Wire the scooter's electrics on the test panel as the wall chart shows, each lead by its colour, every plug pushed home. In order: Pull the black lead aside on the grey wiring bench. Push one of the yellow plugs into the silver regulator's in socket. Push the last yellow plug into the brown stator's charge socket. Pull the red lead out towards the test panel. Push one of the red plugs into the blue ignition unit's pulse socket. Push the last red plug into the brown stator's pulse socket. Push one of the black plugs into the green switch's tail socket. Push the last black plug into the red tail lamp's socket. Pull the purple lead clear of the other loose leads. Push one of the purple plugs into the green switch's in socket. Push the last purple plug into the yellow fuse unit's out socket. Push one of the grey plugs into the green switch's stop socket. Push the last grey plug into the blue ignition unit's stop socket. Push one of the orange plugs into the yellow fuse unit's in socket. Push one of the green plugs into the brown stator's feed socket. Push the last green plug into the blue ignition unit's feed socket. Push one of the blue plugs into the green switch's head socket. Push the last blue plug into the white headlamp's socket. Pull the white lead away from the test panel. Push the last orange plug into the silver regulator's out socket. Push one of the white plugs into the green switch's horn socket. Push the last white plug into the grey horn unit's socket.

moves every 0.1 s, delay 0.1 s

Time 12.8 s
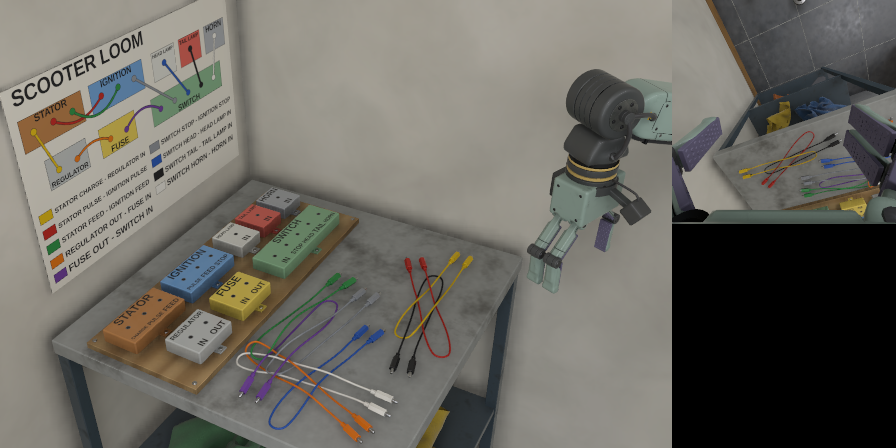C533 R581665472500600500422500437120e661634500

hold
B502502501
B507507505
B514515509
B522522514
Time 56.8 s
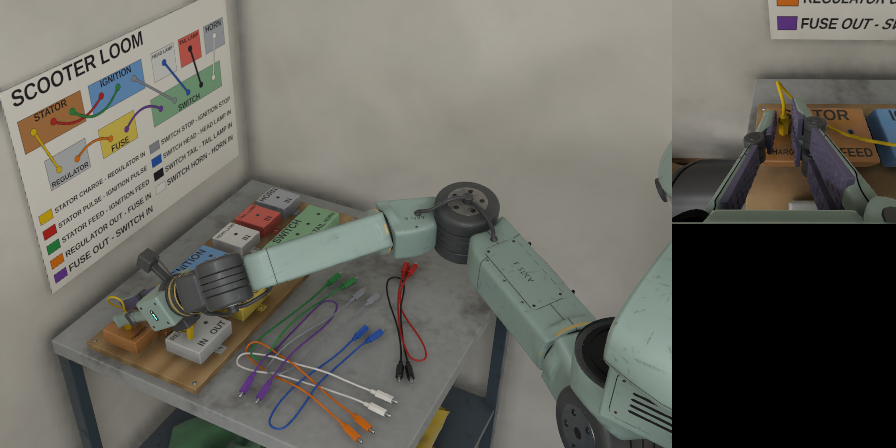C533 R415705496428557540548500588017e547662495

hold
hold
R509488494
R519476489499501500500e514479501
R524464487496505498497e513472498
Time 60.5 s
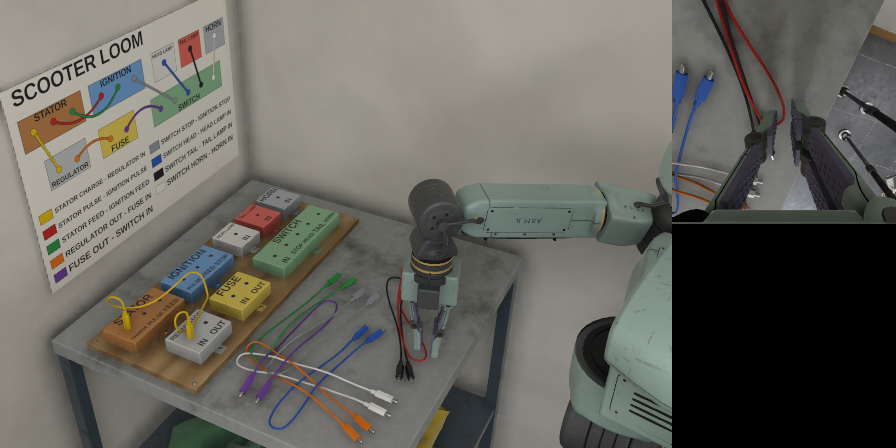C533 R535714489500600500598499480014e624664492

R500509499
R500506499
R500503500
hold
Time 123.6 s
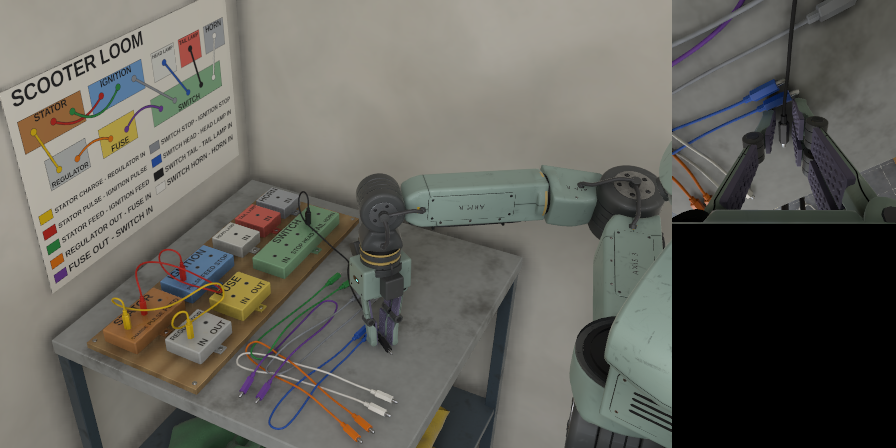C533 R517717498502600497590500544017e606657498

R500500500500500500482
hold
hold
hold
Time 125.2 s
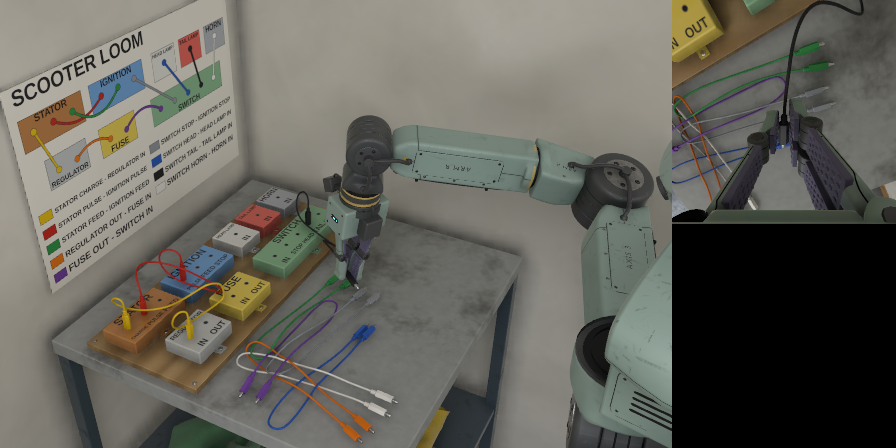C533 R501696518484598513582506557010e600652498

R471476541513492511500
R470475542513491512500
R470477543513491512500
R470480543513491512500
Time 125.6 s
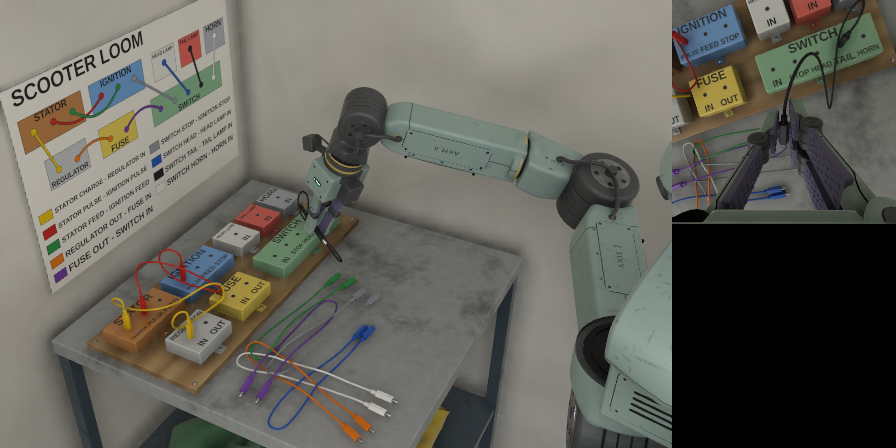C533 R488685536466591526573508568010e595653499

R469484544513491512500
R469488545513491513500
R469493546513491512500
R470497546513492512500
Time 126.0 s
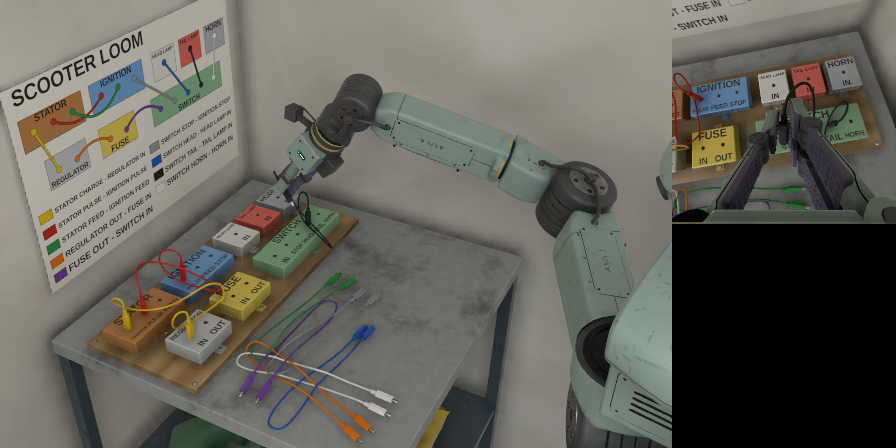C533 R475679555447578535561507579010e588657501

R469500546512492512500
R470504545511493511500
R475519539510495508500
R480533531507496506500
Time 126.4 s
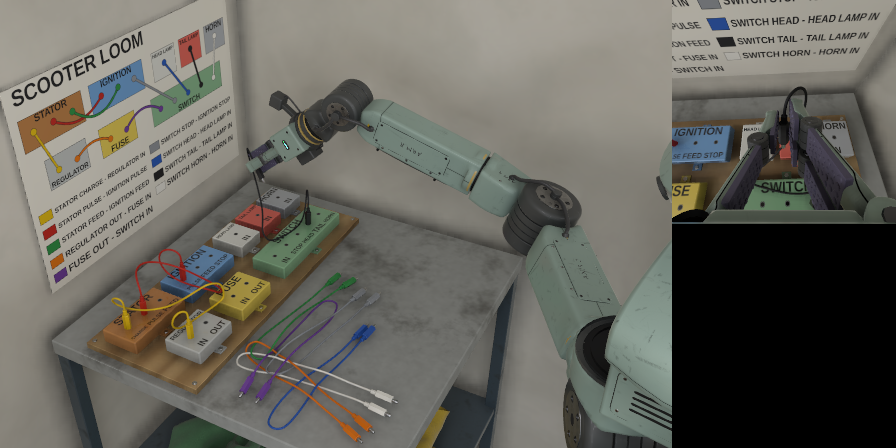C533 R461680575432562538551502586010e577666503

R489540518504498504500
R496540507
R499533501
R500525500
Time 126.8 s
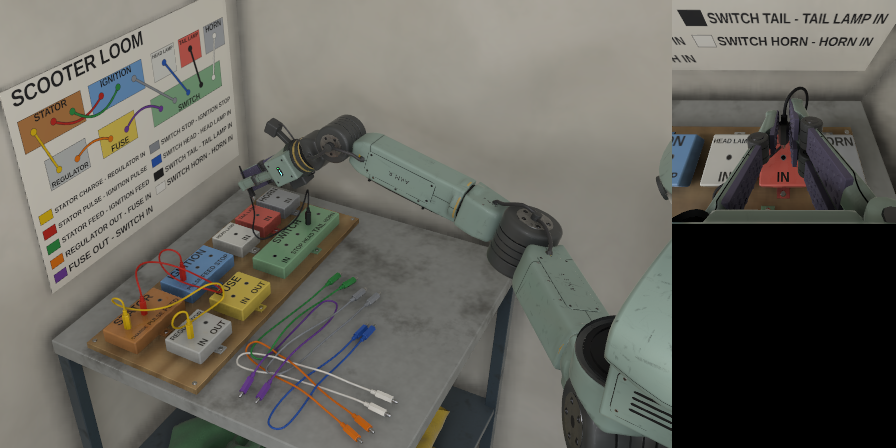C533 R457696581428557539548500588010e572677503

R501514500
hold
hold
hold
hold
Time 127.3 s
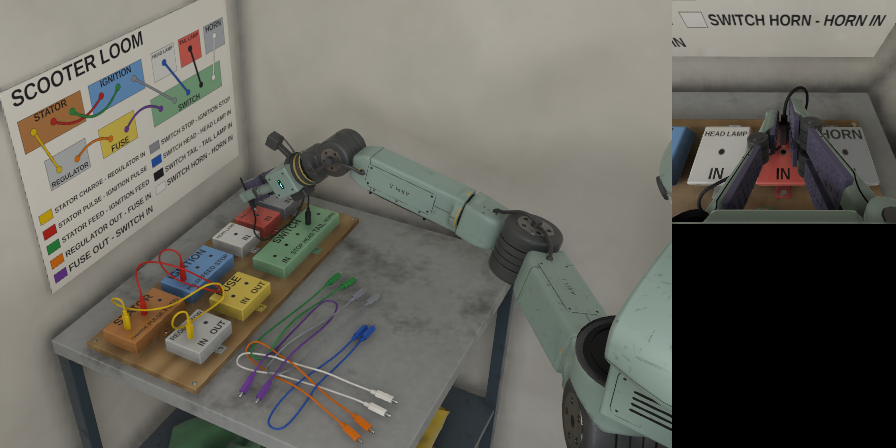C533 R457701581428557539548500588010e573680503

R499500500500494500500
R499500499500487500500
R499500499500485500500
R499500499500484500500
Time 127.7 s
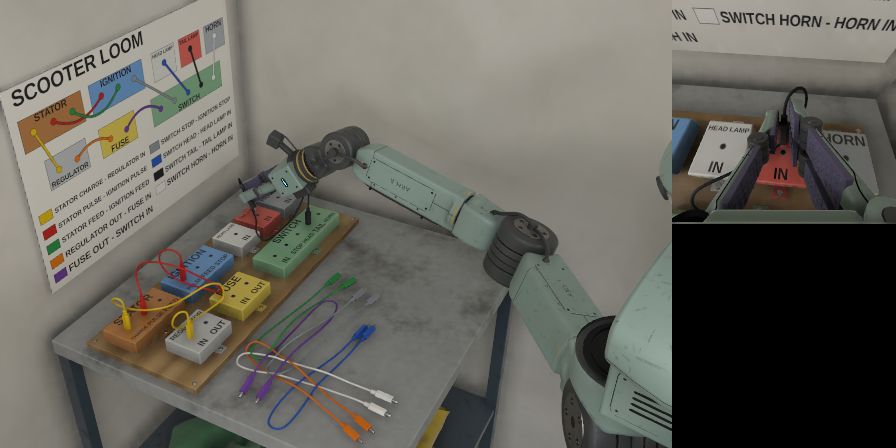C533 R457701581424557530537500593010e571681503

R499500499500485500500
R499500498500486500500
R499500498500492500500
hold
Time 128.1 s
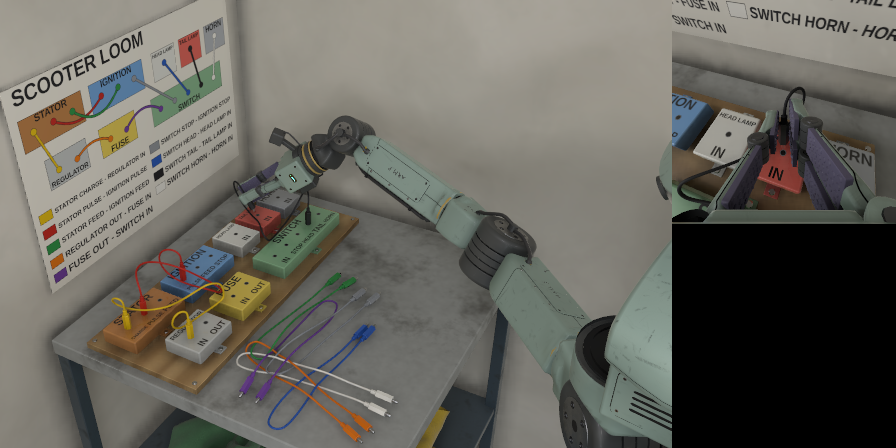C533 R456701580419557513516500599010e561681501

hold
hold
R501503500
R502507500500499500500
R503508500
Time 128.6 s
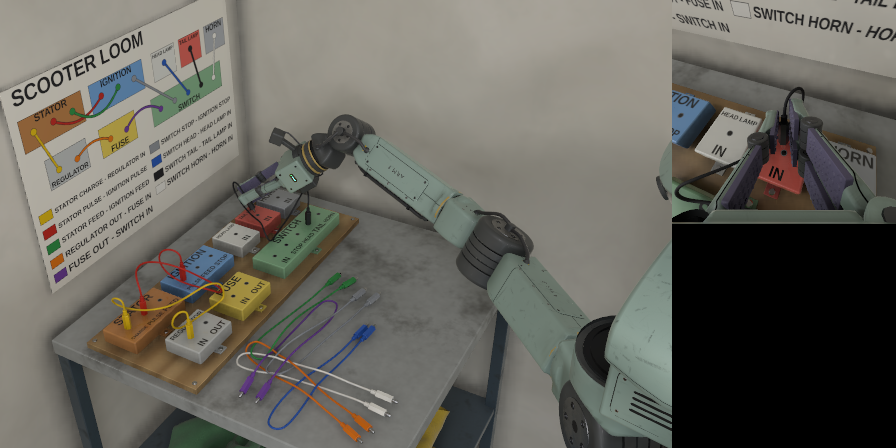C533 R457701580419557513516500599010e560681501

R503506500
R503508500
R504508499
R505508499
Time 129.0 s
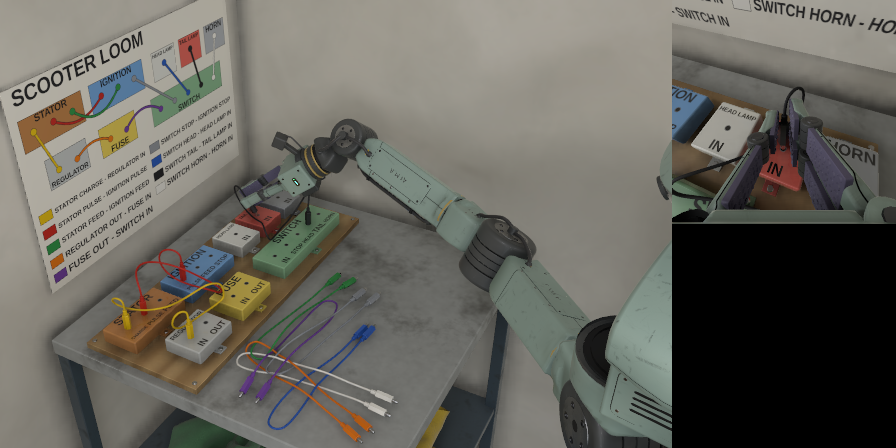C533 R457703580418557513515500599010e562682501

R507508500
R509507499
R510507499
R509507499
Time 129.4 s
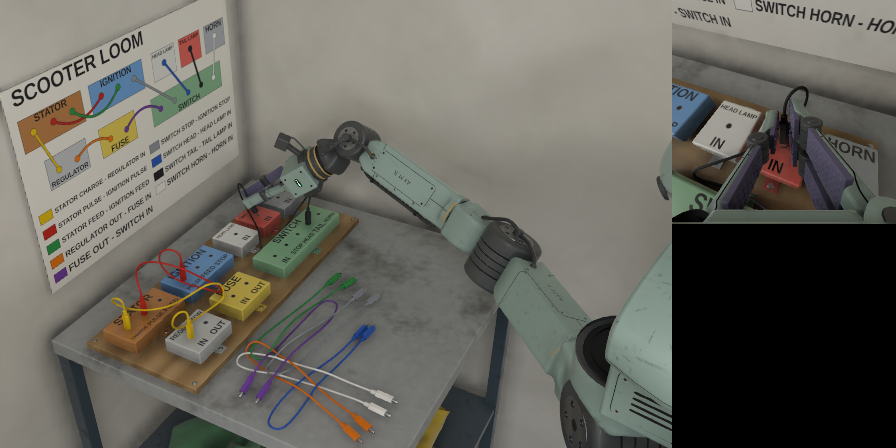C533 R459703580418556513515499599010e564684502

R508507499
R505508500499500497500
R501510500
R501512500
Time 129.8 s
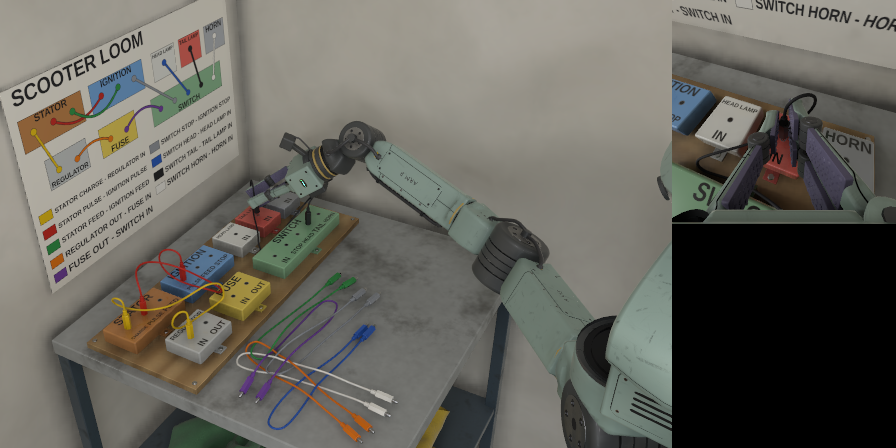C533 R460703579418556513515499599009e567684502

R501514500
R501517501
R501520501
R501521501
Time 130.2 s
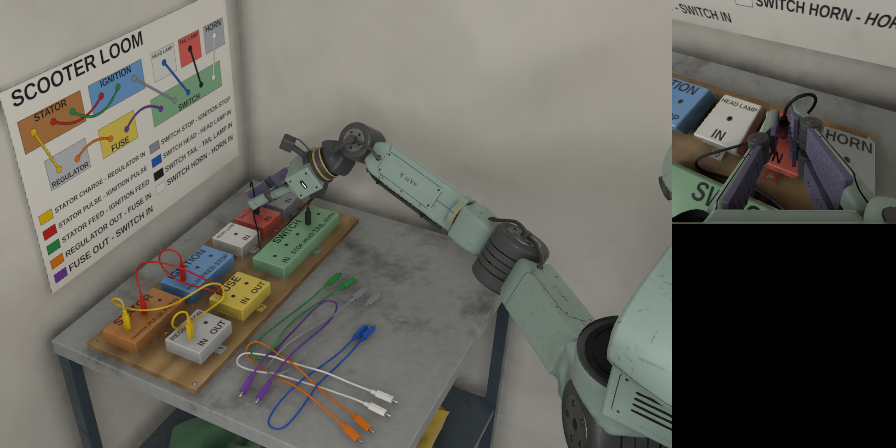C533 R461703579418555513515499599009e567685502

R500519501
hold
hold
R499510501
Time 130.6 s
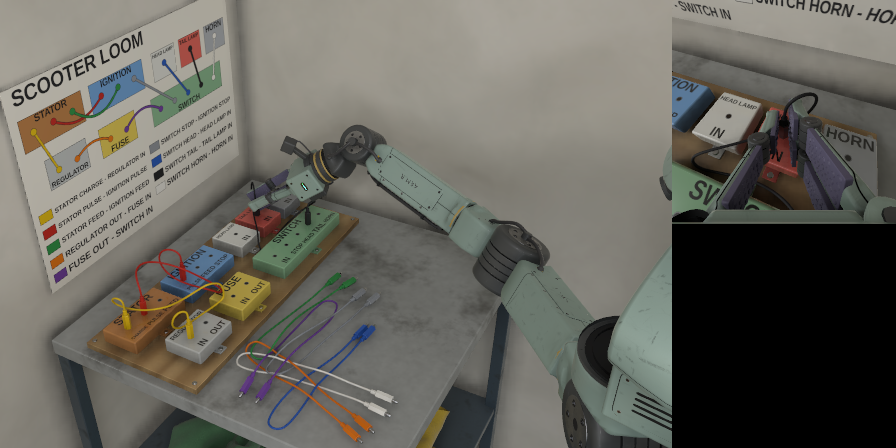C533 R461704579418555513515499599009e567686502

R499502501499500497510
R500500500499500498508
R500500500
hold
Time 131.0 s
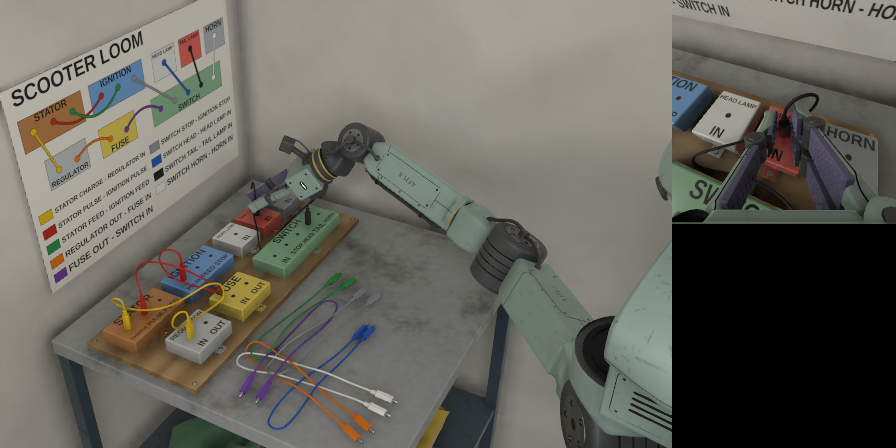C533 R461704580419557512515500599017e566684502

hold
hold
R510489498500501499500
R521477497499501498500
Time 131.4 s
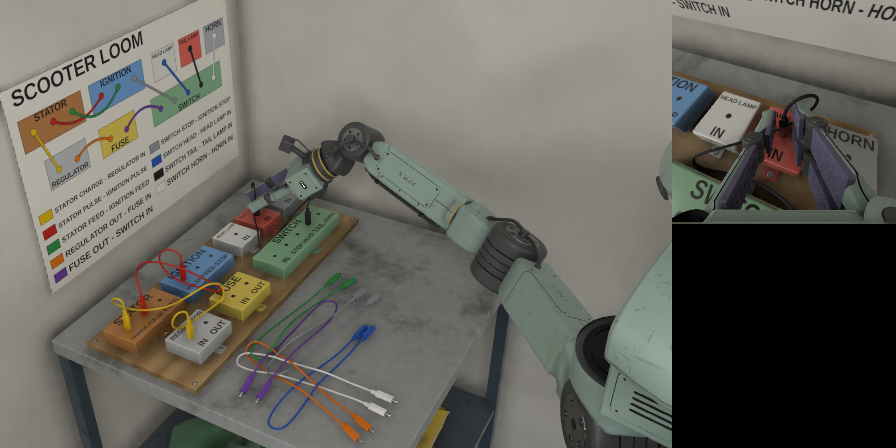C533 R461704579419557512515500599017e566684502

R527465496498502493497
R526460493496503488500
R525462484495504484500
R524469474494505483500
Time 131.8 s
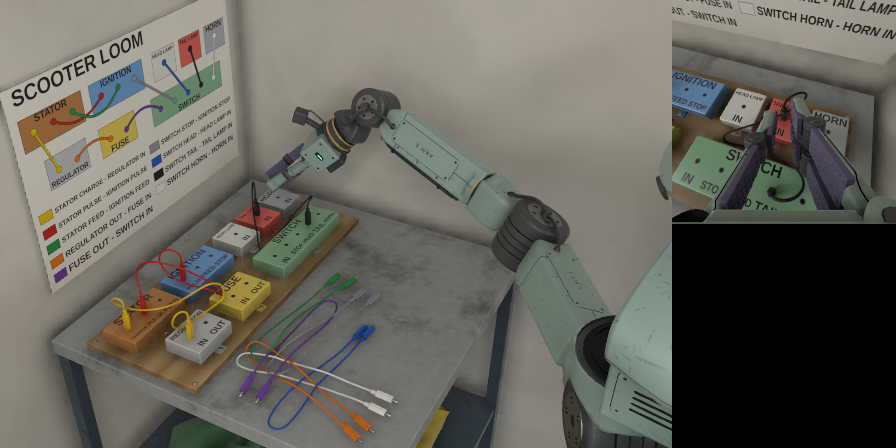C533 R472689577427568513520502598014e574675503

R522479465494505483500
R520490460494504483500
R518498457494504483500
R516503457494505483500
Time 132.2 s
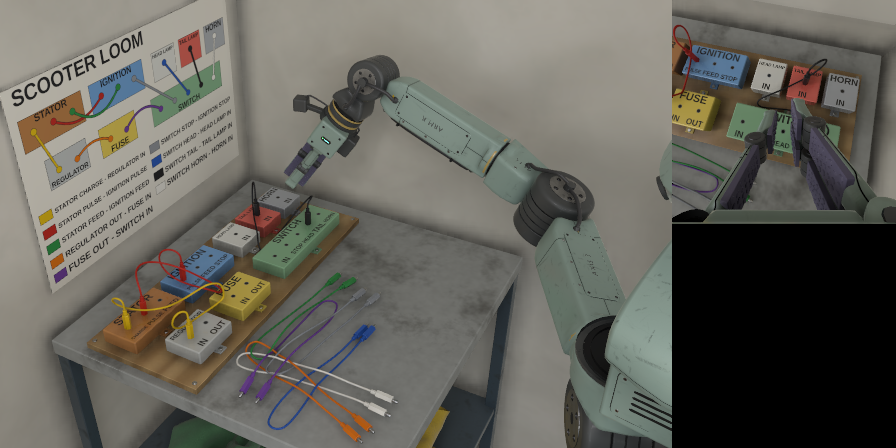C533 R482681561447584512527503596014e581662502

R516508458494505482500
R516512457493504482500e500490497
R515518459493504483500
R514524460494505483500
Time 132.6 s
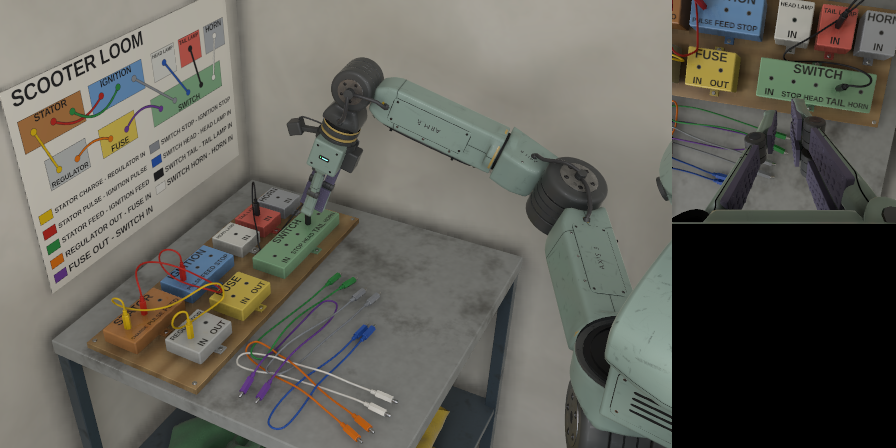C533 R489685543471595508535503594014e584655501

R514529462494505483500
R513533464494504484500
R510535471495503487500
R507533480496502492500
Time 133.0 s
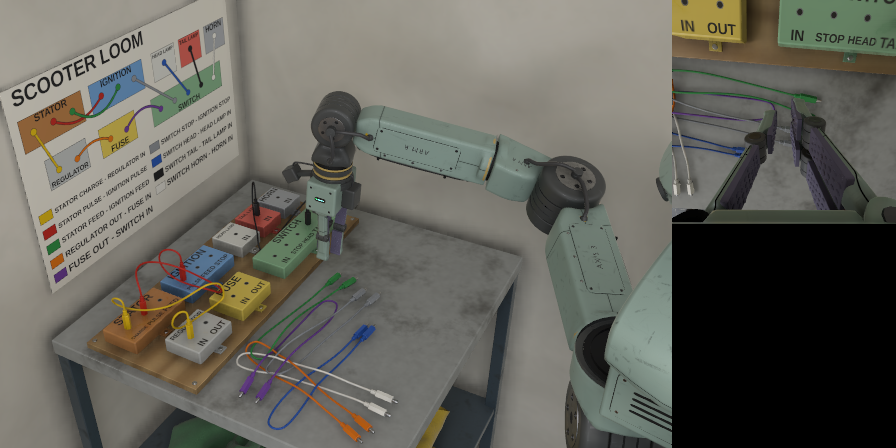C533 R495698528495600503542500591014e584654501

R504527489498501496500
R502520495
R501511498
R500504500
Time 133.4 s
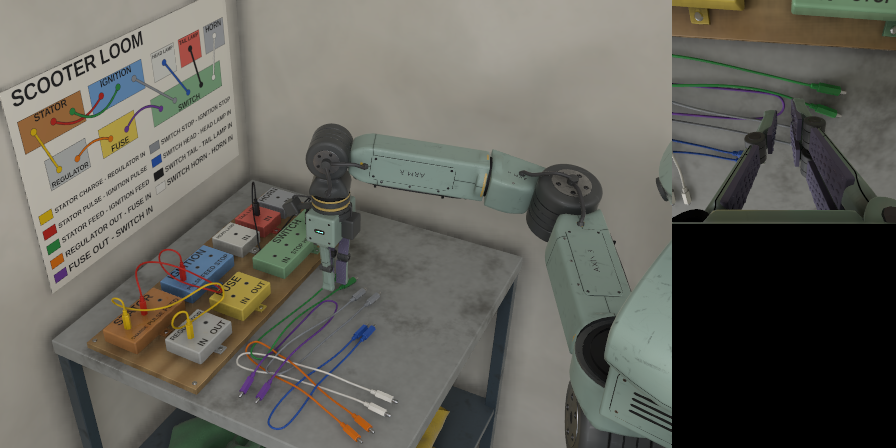C533 R497709523500600500544500590014e584658502

hold
hold
R499508500500501500500
R500516500500502500500
R500518500
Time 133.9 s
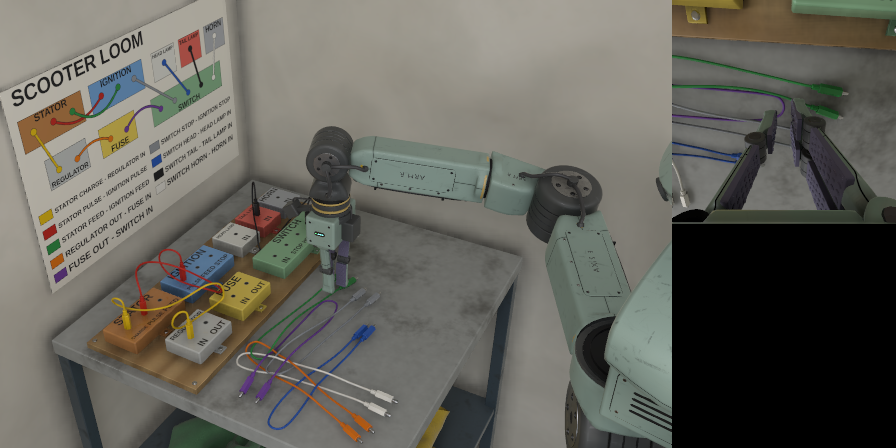C533 R497710523500600500544500590014e584660502

R500513500
R500509499
R500506500
hold
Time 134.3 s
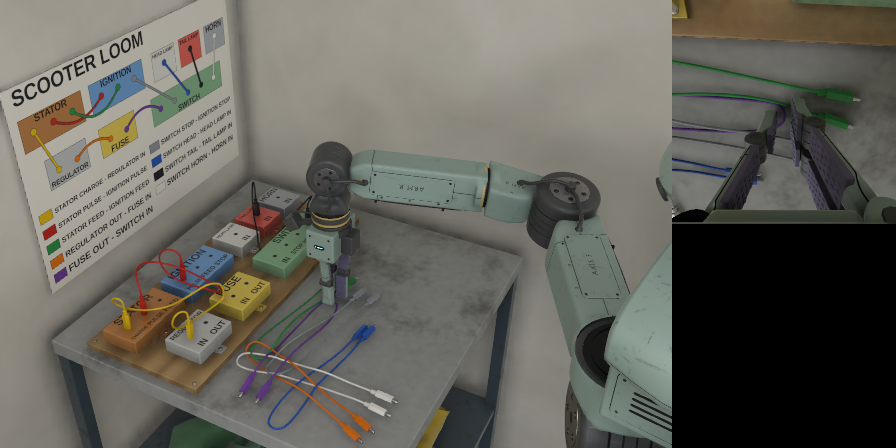C533 R497716523500600500545500589014e584662503

hold
R500500500500500500486
hold
hold
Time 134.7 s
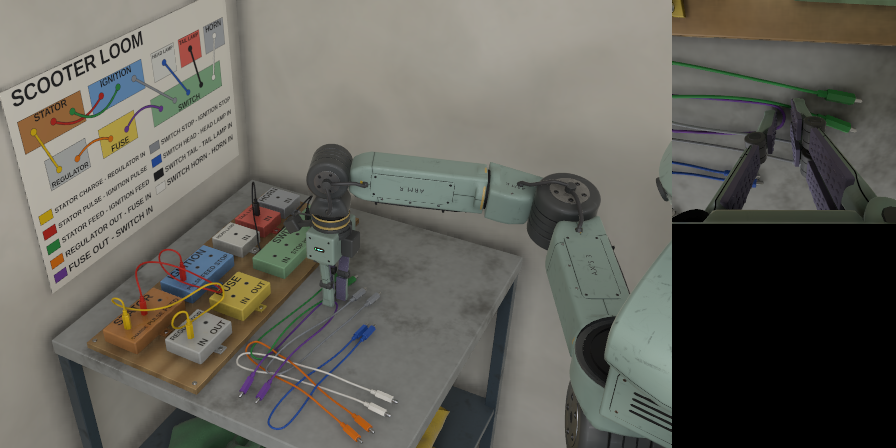C533 R497717523500600500545500589014e584663503

hold
hold
hold
hold
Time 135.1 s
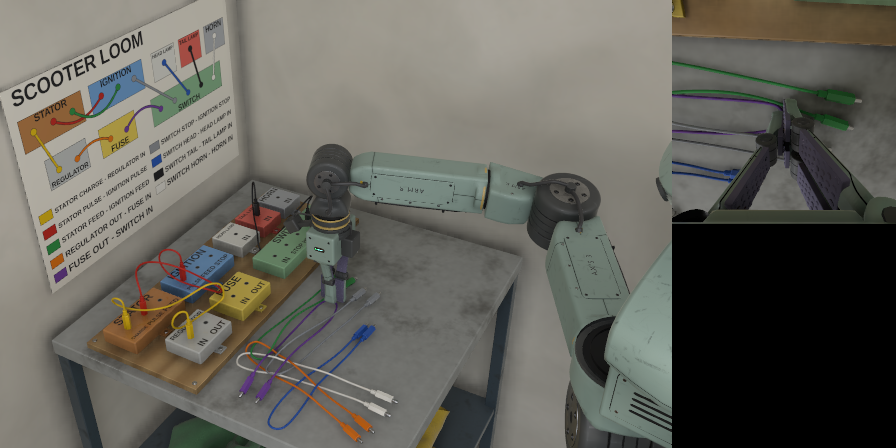C533 R497717523500600500545500589000e584663503

hold
R500500500499500500515
hold
R500500500500500500500
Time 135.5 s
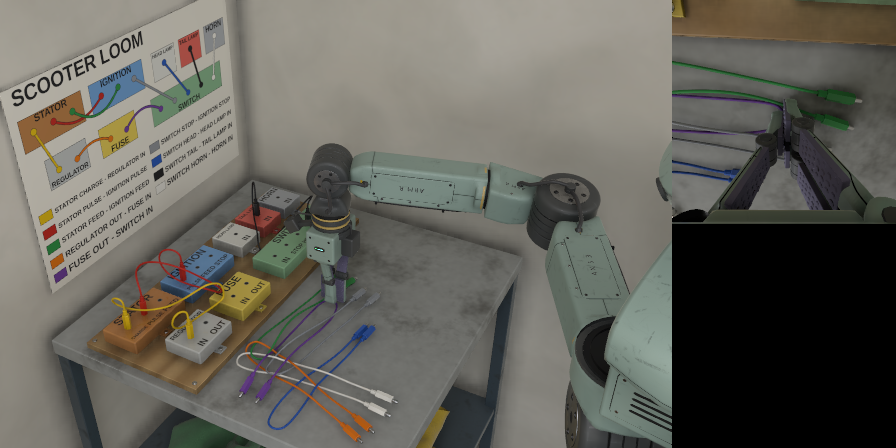C533 R497717523500600500545500589000e584663503

hold
hold
hold
R500499500
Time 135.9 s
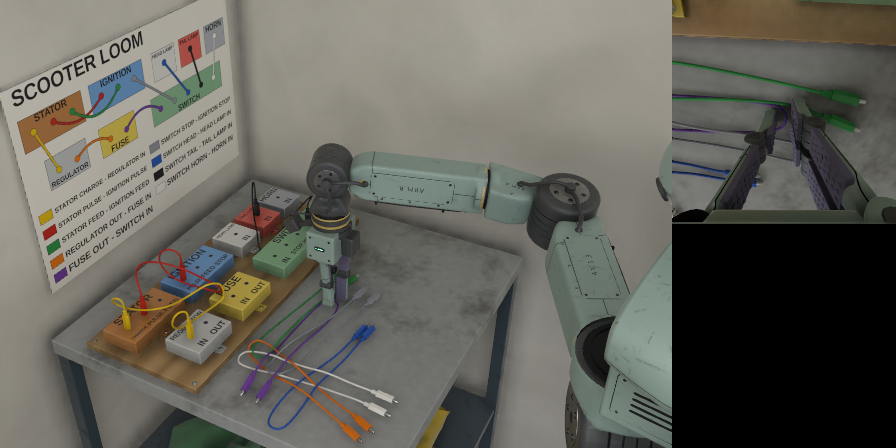C533 R497717523500600500545500589015e584663503

R500496500
R501494499499503497500
R502495498496507493500
R502498498493510491500
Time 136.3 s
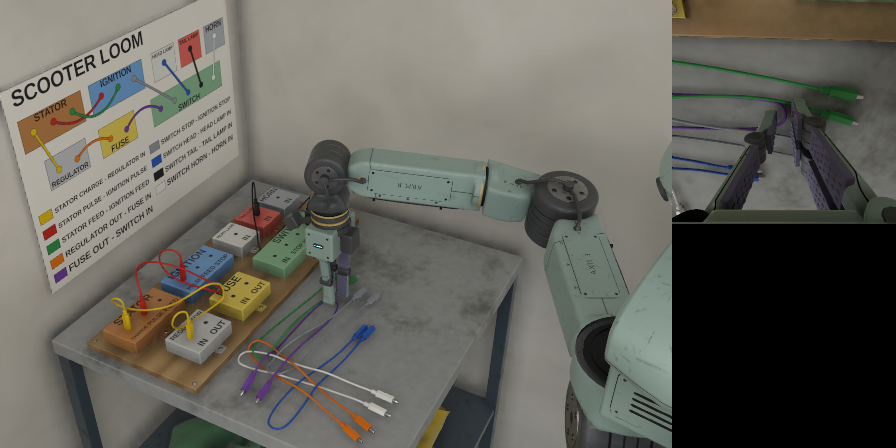C533 R497715523503600498548500588015e583662502

R502499498493511490500
R503499497493511490500e480491497
R503498497493511490500
R502500499495509492500
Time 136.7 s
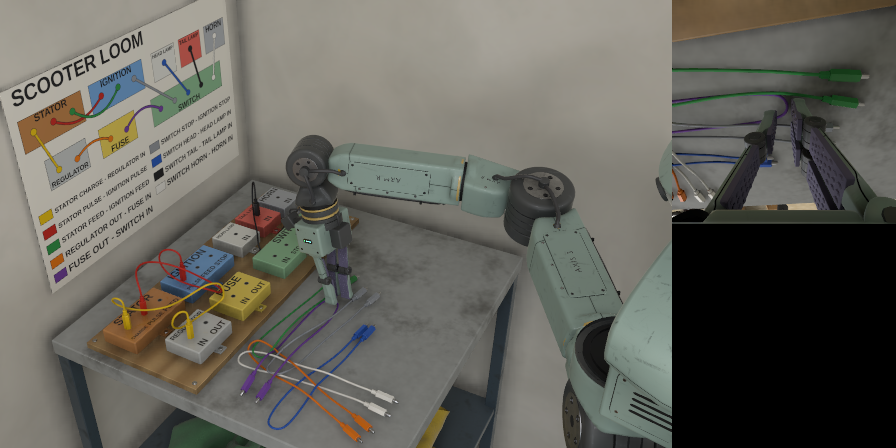C533 R498715522516598486562501578015e575660502

R501506500
R500507500499501499500
hold
R497501502
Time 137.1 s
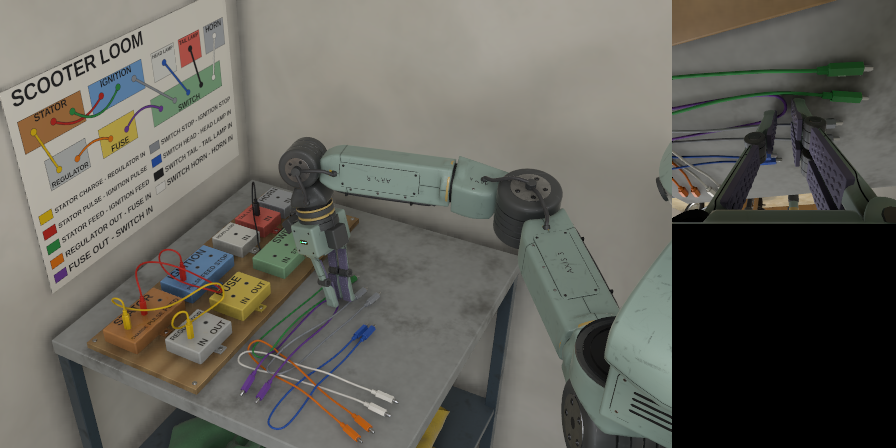C533 R499716522521596481567500574015e570660501

R495500505
R495501505503500503500
R496502504509500509500
R499503502512500513500e534493502
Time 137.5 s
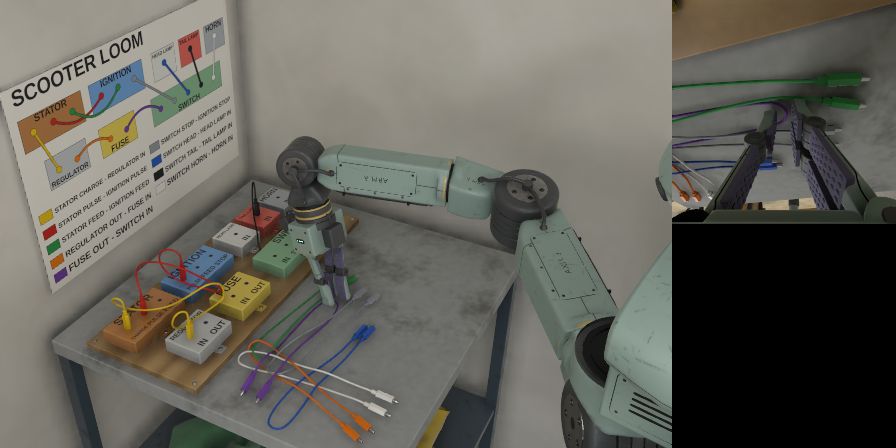C533 R497717523518597484567500574015e569660501

R501504500512500514500
R501503499509500511500
R501502499504500505500
R500501500
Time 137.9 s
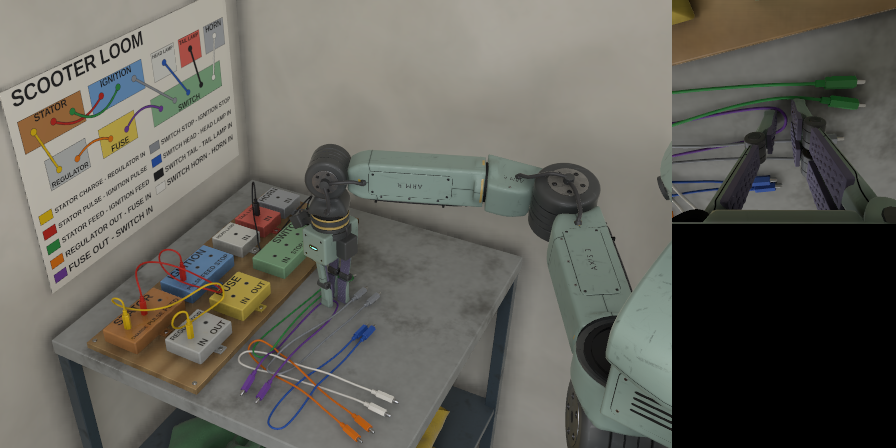C533 R497718523500600500567500575015e584658502

hold
R500500500500500500485
hold
hold
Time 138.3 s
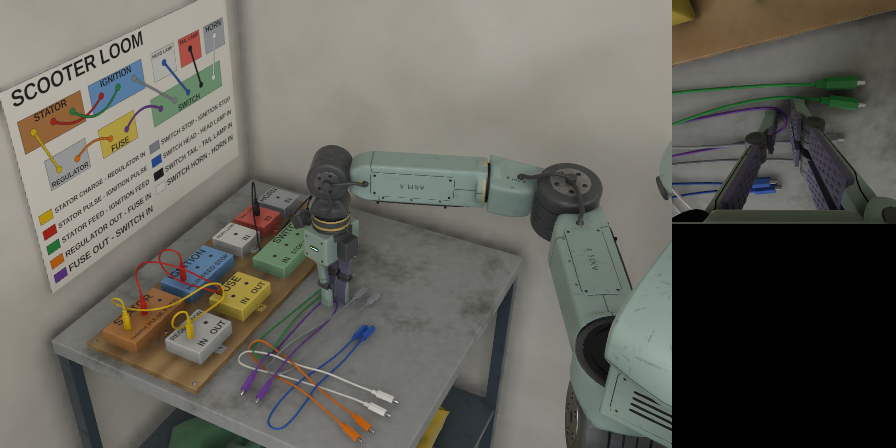C533 R497718523500600500567500575011e585658502

hold
hold
hold
hold
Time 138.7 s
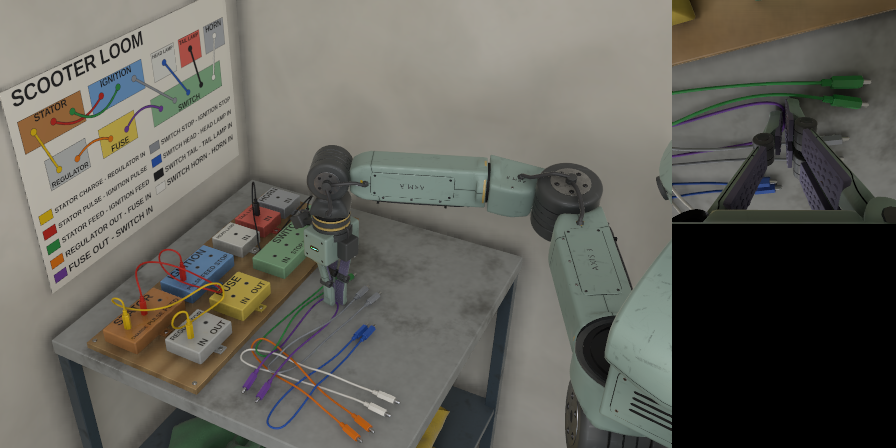C533 R497718523500600500567500575002e585658502

hold
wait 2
R500484499
R500467499
R501453497500500502500
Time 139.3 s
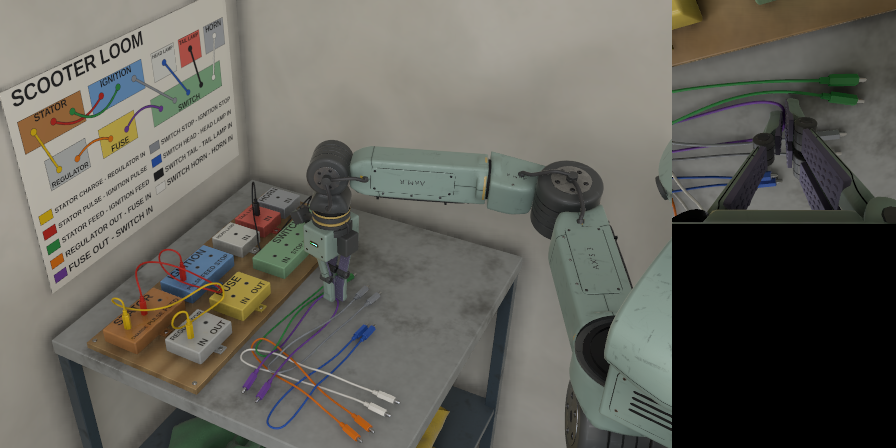C533 R497713523500600500567500574002e585657501

R502448494500500504500
R503446492500500506500
R503448490500500506500
R503447487500500506500
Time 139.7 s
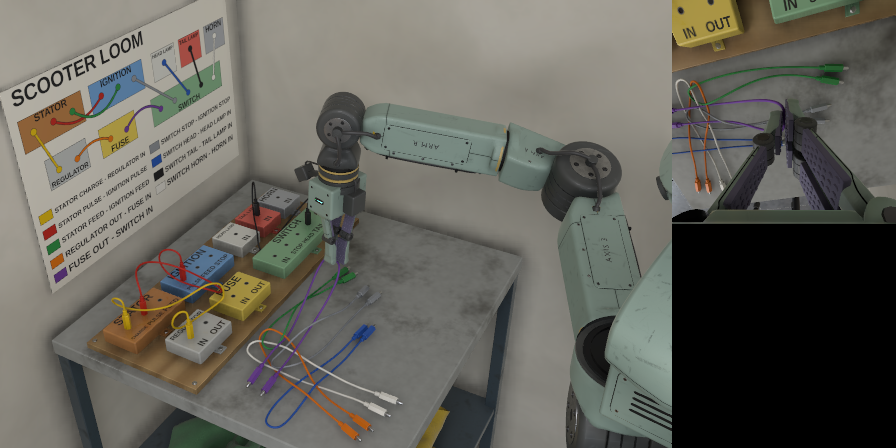C533 R498690520493600501567504574002e588647498

R504449484499500506500
R504448483499500507500
R504448483500500507500
R504449483500500507500
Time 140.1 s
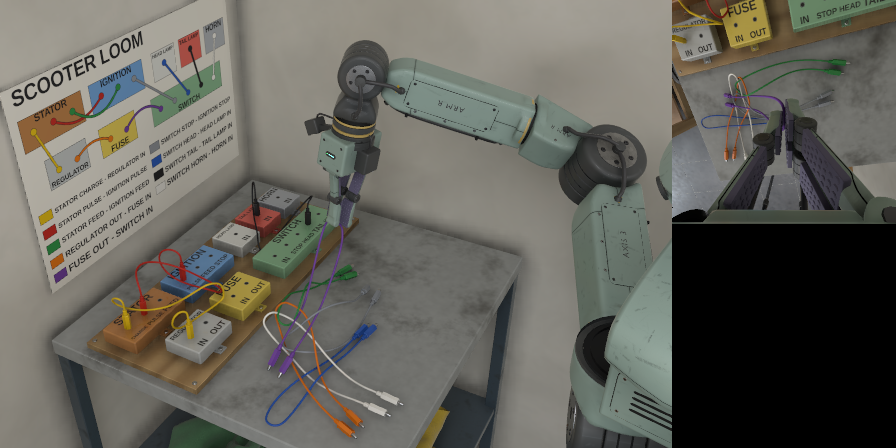C533 R500667514483599500566511574002e592638494

R504448483500500507500e502493496
R504449484500500506500e498495497
R503450484499500506500
R503455484500500506500
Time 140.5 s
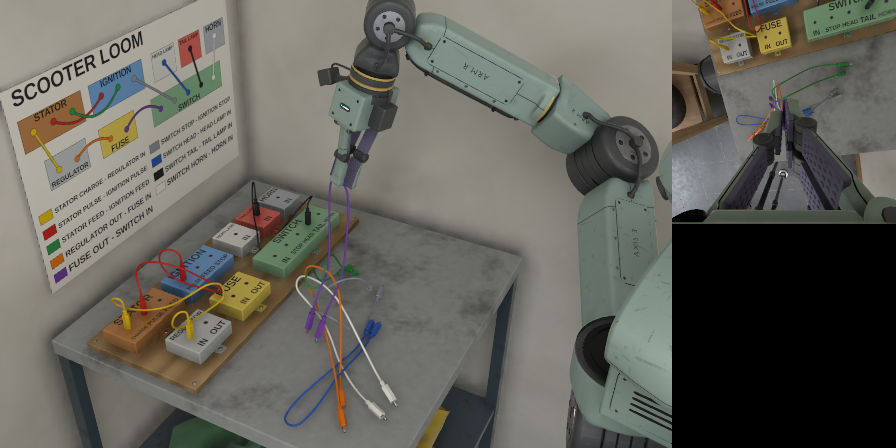C533 R501644506473596501564518574002e594633491

R503461487500500505500
R502469490500500503500
R501478493500500502500
R500489496
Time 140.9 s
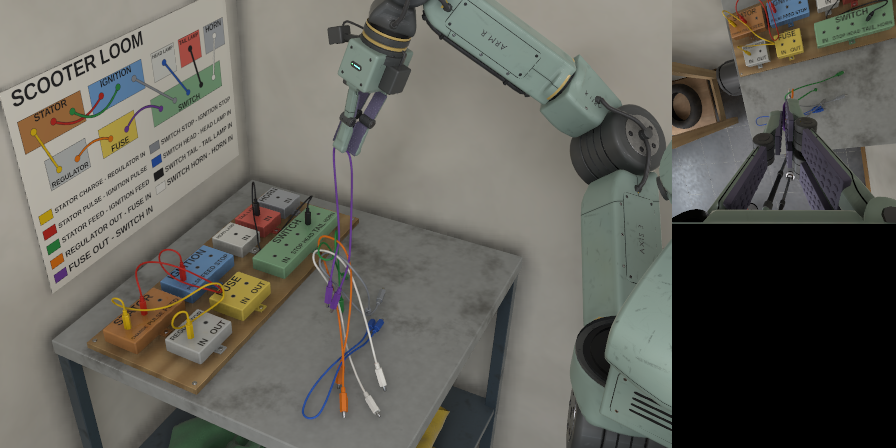C533 R503629501467594501563522574002e594627487

hold
hold
hold
hold
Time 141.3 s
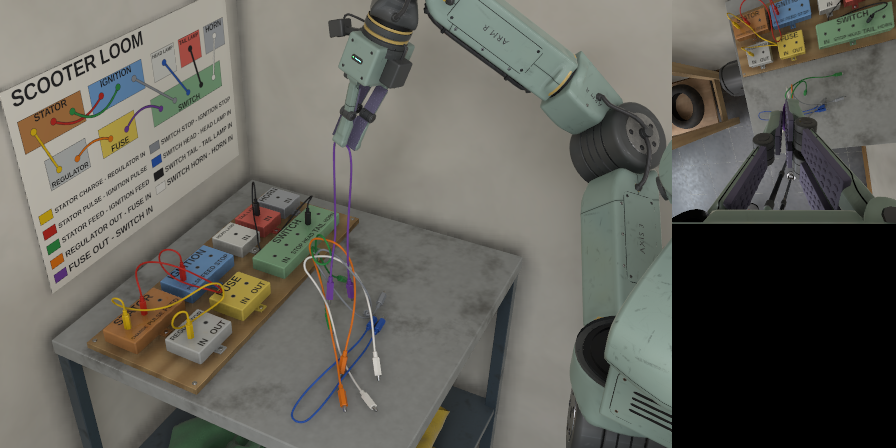C533 R503627500466594501563522574002e593626486

hold
hold
hold
hold
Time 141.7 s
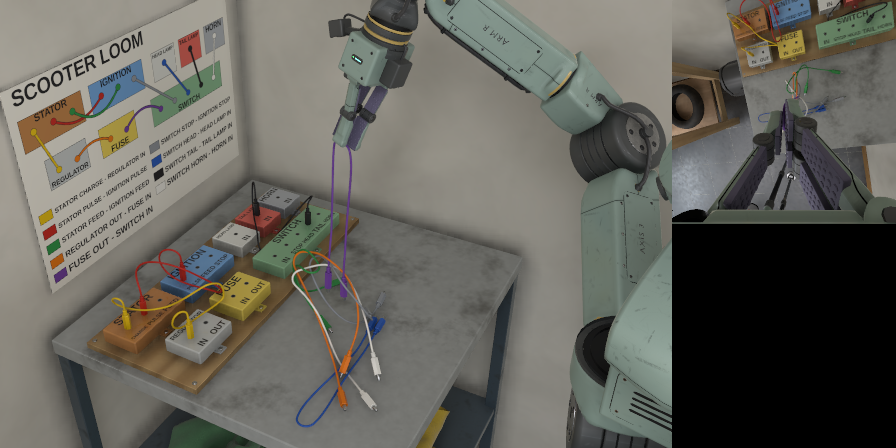C533 R503627500466594501563522574002e593626486

hold
hold
hold
hold
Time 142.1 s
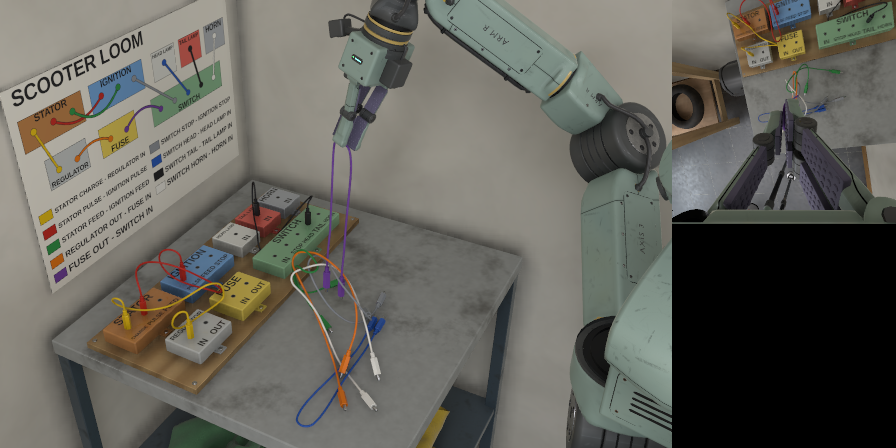C533 R503627500466594501563522574002e593626486

hold
hold
hold
hold
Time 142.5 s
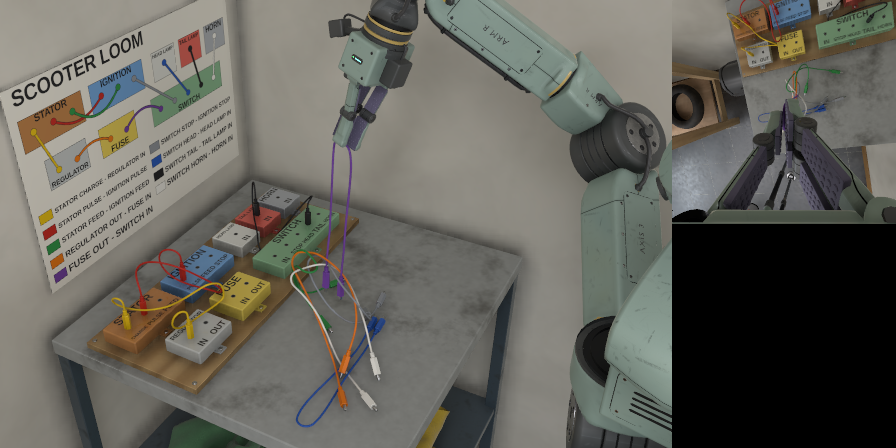C533 R503627500466594501563522574002e593626486

hold
hold
hold
hold
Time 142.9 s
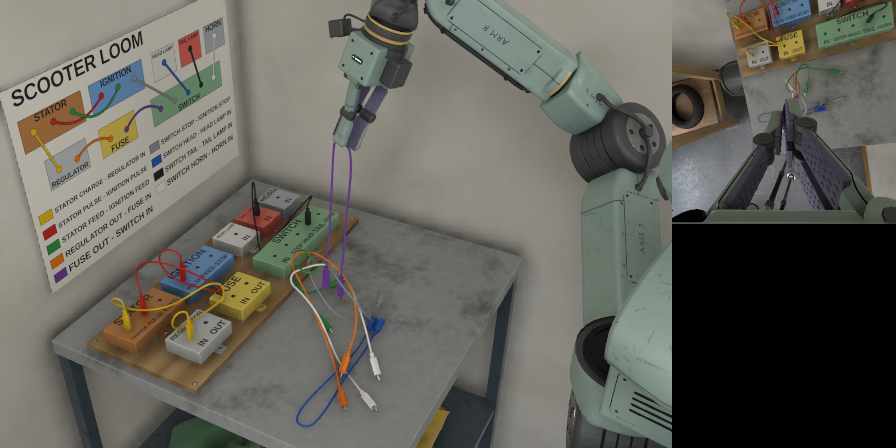C533 R503627500466594501563522574002e593626486

hold
hold
hold
hold
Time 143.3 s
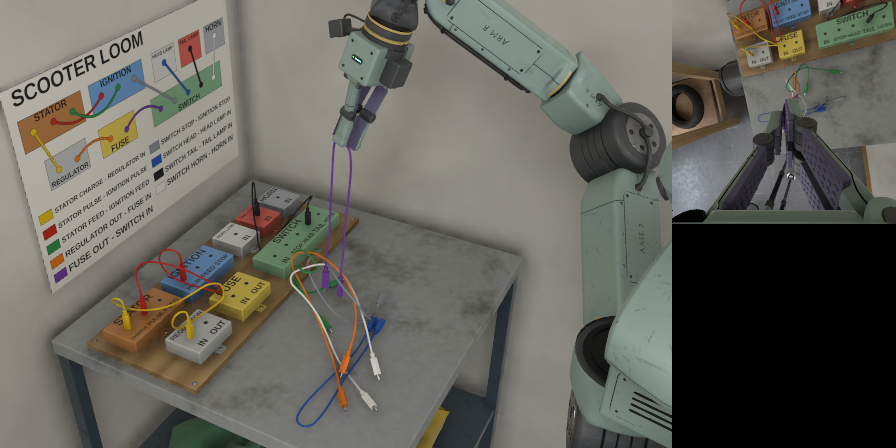C533 R503627500466594501563522574002e593626486

hold
hold
hold
R505486498500500505500
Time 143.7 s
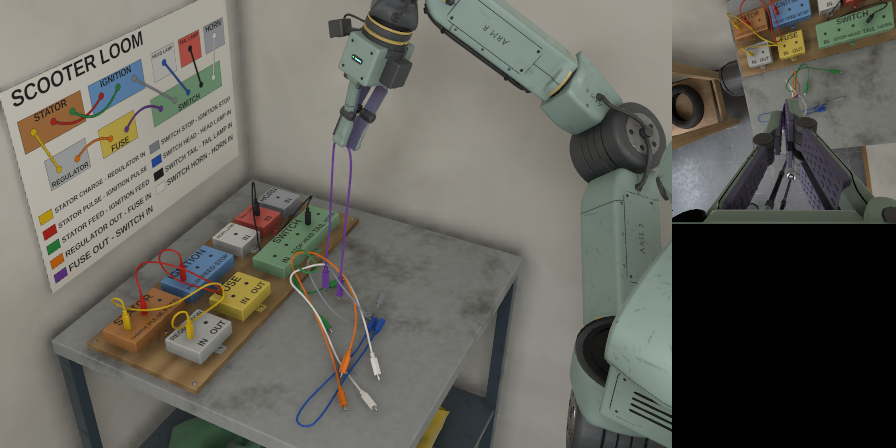C533 R503627500466594501563522574002e593626486

R509472496500500511500
R511466496501500514500
R509468496501500513500e511506502
R507474496500500511500e503510506
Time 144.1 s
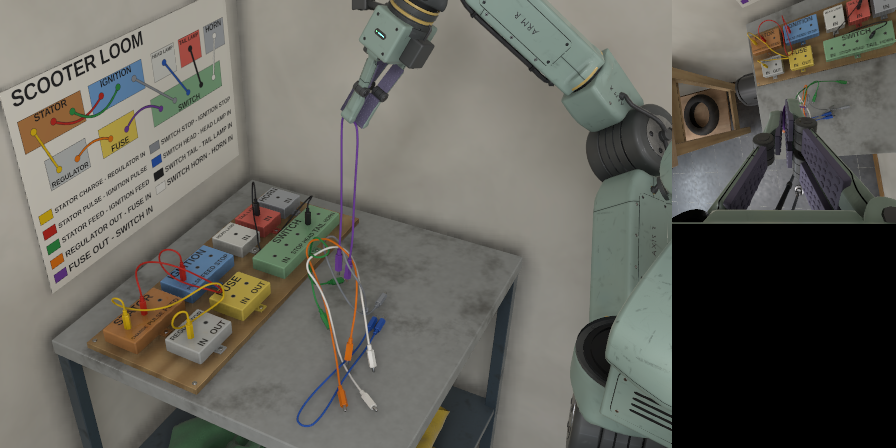C533 R506616499452588502559531575002e598625485

R505481497500500508500e501507504
R503490499
hold
hold
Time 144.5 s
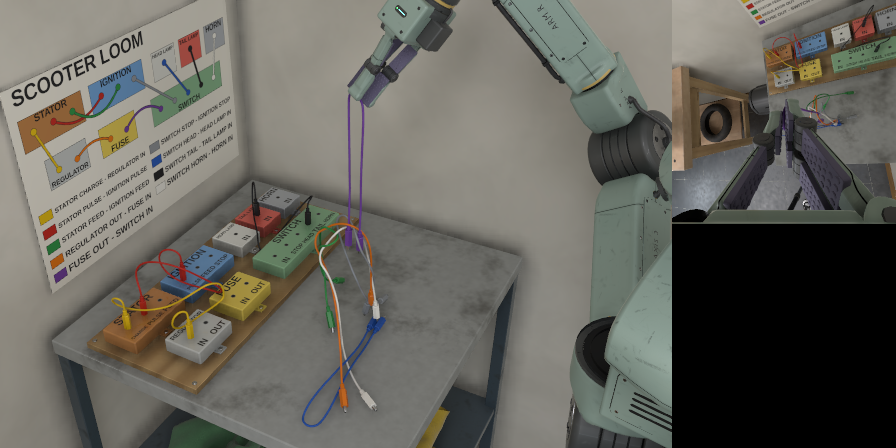C533 R508609498444583501556537574002e600628487

hold
hold
hold
hold
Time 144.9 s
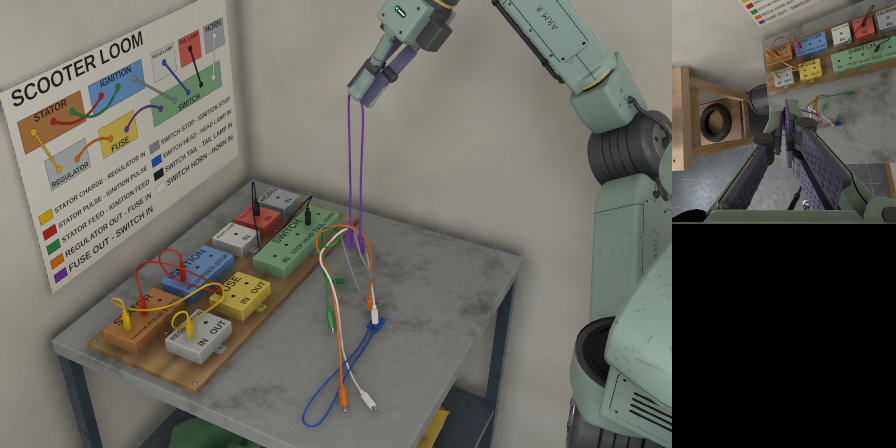C533 R508609498444583501556537574002e599628487

hold
hold
hold
hold
